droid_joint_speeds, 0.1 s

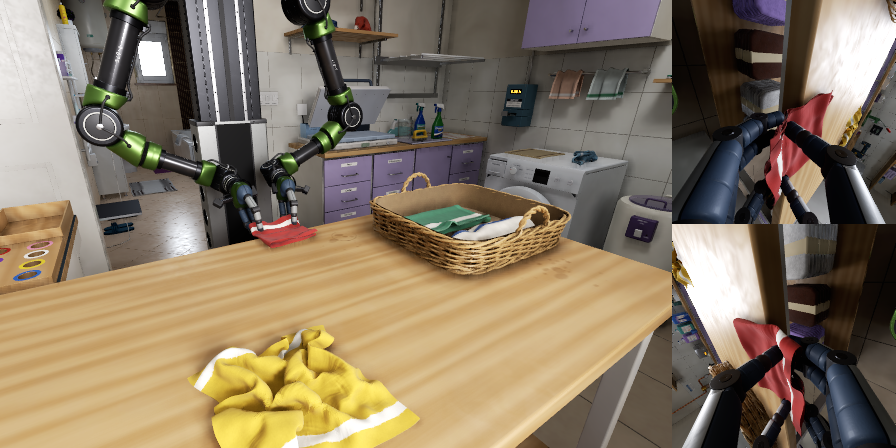R joints -88 -31 96 -90 -81 -60, 294 -59 894, 72 14 -68, -69 0 -72, 1, tips 0 -9 146, 12 9 147, -12 10 147. L joints -88 -30 95 -90 -81 -60, 293 48 892, 72 -14 -68, 69 -1 72, 1, tips 0 8 146, 12 -8 147, -12 -12 146. Torso joints 773. Base. Camera 1190 -361 1263, -79 49 -36, 53 85 0

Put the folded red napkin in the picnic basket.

[-0.06, -0.01, -0.03, 0.02, -0.06, 0.04, 1.00, 0.000, 0.018, 0.001, 0.000, -0.017, 0.001, 0.000, -0.013, 0.001, -0.04, 0.02, -0.05, 0.01, -0.04, 0.03, 1.00, 0.000, -0.016, -0.007, 0.000, 0.016, -0.006, 0.000, 0.018, -0.009, 0.000, 0.000, 0.000, 0.00]
